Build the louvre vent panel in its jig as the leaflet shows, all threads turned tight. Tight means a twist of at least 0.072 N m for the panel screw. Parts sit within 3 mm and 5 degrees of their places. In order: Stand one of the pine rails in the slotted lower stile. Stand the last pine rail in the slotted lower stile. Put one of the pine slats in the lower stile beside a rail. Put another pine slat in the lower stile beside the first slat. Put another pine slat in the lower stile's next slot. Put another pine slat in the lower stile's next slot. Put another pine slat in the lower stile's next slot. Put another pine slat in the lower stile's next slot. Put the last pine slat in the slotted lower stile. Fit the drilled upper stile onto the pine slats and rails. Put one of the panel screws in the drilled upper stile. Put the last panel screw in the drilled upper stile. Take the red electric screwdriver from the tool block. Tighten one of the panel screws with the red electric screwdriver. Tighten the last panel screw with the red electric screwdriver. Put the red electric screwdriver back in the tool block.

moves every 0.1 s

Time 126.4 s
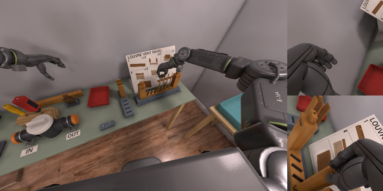C552 R531609373495600502408495539000t513533604i520545605m505545605r492535548l482534543e596553305 L399573341505598517474518405066t512500604i518422606m503421605r489421602l477420590e374562244 E490552

R501511499
hold
hold
hold
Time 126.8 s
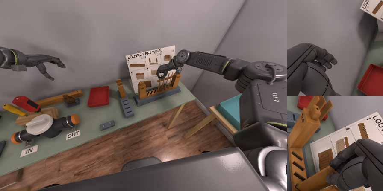C552 R531612373495600502408495539000t513533604i520545605m505545605r492535548l482534543e596554305 L399573341505598517474518405066t512500604i518422606m503421605r489421602l477420590e374562244 E490552

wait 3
R501501499
hold
hold
Rt503523489i497487494m499489494
R501500499t500499500i500499500m500499500
Ri499501500m500501500
Rt500499500i499502500m501502500
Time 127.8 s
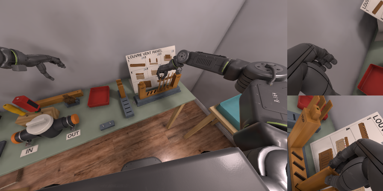C552 R531612373496600502408495539004t513530604i521546606m505546605r492535548l482534543e596554305 L399573341505598517474518405066t512500604i518422606m503421605r489421602l477420590e375562244 E490552

Ri500502500m500502500
Rt500499500i500503500m500503500
Rt500496500i499507500m500505500r500500502l500499502
Ri499505500r500499505l500499504
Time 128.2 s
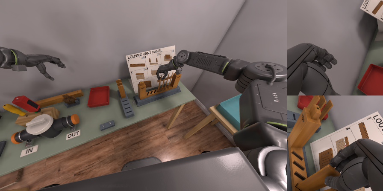C552 R531612373496600502408495539010t513528604i520551606m505550605r492535549l482534544e596554305 L399573341505598517474518405066t512500604i518422606m503421605r489421602l477420590e374562244 E490552

hold
Rt500499500
Rr500500502l500500501
R500499499r500500502l500500501
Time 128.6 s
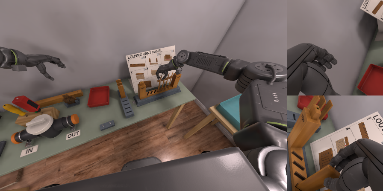C552 R531612373496600502408495539014t513526604i520552606m505552605r492534553l482533547e596554305 L399573341505598517474518405066t512500604i518422606m503421605r489421602l477420590e374562244 E490552

R500493498l500500501
R500484497r500500502l500500501
R497476490500502500500l500500501
R492471478500504500500l501500502
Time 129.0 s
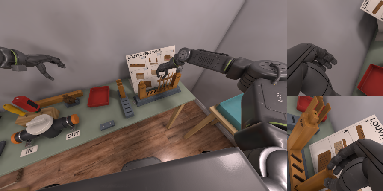C552 R531608372496600502408495540014t513526604i520552606m505552605r492534555l482533549e597553304 L399573340505598517474517405066t512500604i518422606m503421605r489421602l477420590e374562244 E490552

R485470464499507500500
R478472452499510500500e516474486
R467477449499513499500
R454483454499517499500
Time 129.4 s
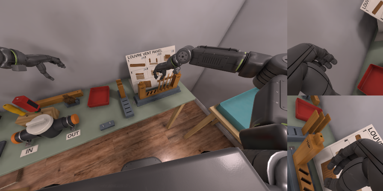C552 R523600359497600502413497550014t513526604i520552606m505552605r492534556l482533550e601545300 L399573341505598517474518405066t512500604i518422606m503421605r489421602l477420590e374562244 E490552

R443489463498520499500
R435494473498522499500
R431496480498523499500e447482530
R429498483499523499500e438485531
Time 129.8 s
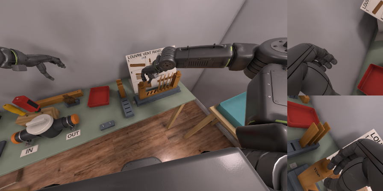C552 R503598350500600500427500568014t513526604i520552606m505552605r492534556l482533550e592538306 L399573341505598517474517405066t512500604i518422606m503421605r489421602l477420590e375562244 E490552

R429499485499523499500e431489529
R429501487499523500500e424495526
R431507496499523500500e422501521
R435515507500521500500e421509516
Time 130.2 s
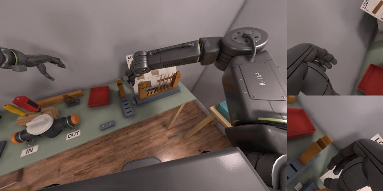C552 R481599348501600498446502584014t513526604i520552606m505552605r492534556l482533550e570535315 L399573341505598517474517405066t512500604i518422606m503421605r489421602l477420590e375562244 E490552

R442523519500518499500
R451529529500514500500
R463530530500511500500
R474528526500508500500
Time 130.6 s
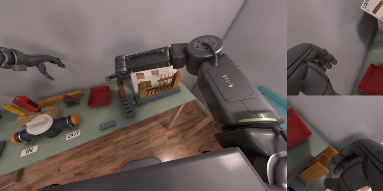C552 R466607356502600497459503591014t513526604i520552606m505552605r492534556l482533550e548541318 L399573341505598517474517405066t512500604i518422606m503421605r489421602l477420590e375562244 E490552

R485525518
R493523510
R498522505
R501522501
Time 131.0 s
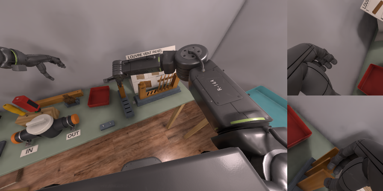C552 R463615360502600497462503592014t513526604i520552606m505552605r492534556l482533550e541547318 L399573340505598517474518405066t512500604i518422606m503421605r489421602l477420590e375562244 E490552

R502517500e494510500
R502511499e496506500
Re496503500
hold
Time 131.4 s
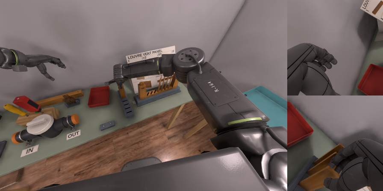C552 R463619360502600498462503592013t513526604i520552606m505550604r492534556l482533550e540550318 L399573341505598517474518405066t512500604i518422606m503421605r489421602l477420590e375562244 E490552

Rm500503501
hold
Rm501505502
hold
Rm501506502
R501500501t500505500i500494500m500497501
R501500501499500500500
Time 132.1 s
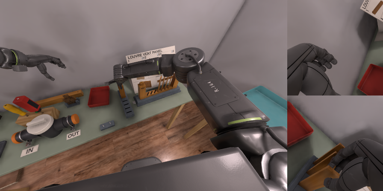C552 R463619360502600498462503593011t513527604i520552606m505550605r492534556l482533550e540550318 L399573341505598517474518405066t512500604i518422606m503421605r489421602l477420590e375562244 E490552

R501500501i500493499m500496500
Rt500504500i500493499m500495500
Rt500508497i499495498m500496498
Rt503526488i497488495m499489494r500500498l500500498
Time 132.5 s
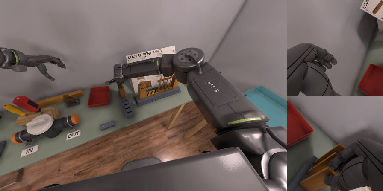C552 R463619360502600497462503593003t513529605i520545606m506545606r492534556l482533550e540550318 L399573341505598517474518405066t512500604i518422606m503421605r489421602l477420590e375562244 E490552

R501494499t506539475i495482490m498483488
R501484499t507541471i495479488m498481486r500500497
R502472499i494478487m498479486l500500498
R503462498r500500498e506478499
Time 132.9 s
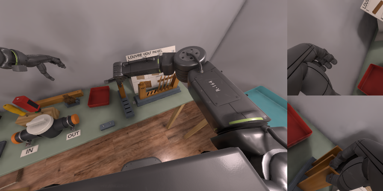C552 R463615360502600497462503593000t513533604i520545605m505545605r492534553l482533548e541548318 L399573340505598517474518405066t512500604i518422606m503421605r489421602l477420590e375562244 E490552

R510460491500498501500r500500498l501500498
R522463481500494501500r500500498l501501498
R535471470500490501500
R545479462501486501500r500500498l500500498
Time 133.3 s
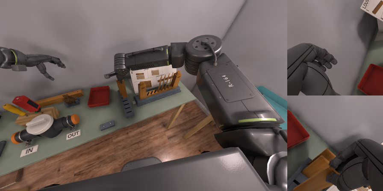C552 R468604356501600498458503591000t513533603i520545605m505545605r492534551l483534546e550540318 L399573340505598517474518405066t512500604i518422606m503421605r489421602l477420590e375562244 E490552

R552485458501484501500e565484493
R555488456501483501500t507539472r500500498l500500498e566488489
R558490459501482501500e571490483
R561492466501480502500e574495477
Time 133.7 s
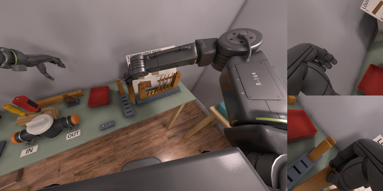C552 R483599343500600500443500582000t513533603i520545605m505545605r492533549l482534544e570536315 L399573341505598517474518405066t512500604i518422606m503421605r489421602l477420590e375562244 E490552

R563495481501478502500i494477487r499501499l500501499
R563498499501477502500
R560503518501477502500
R553506535501479502500
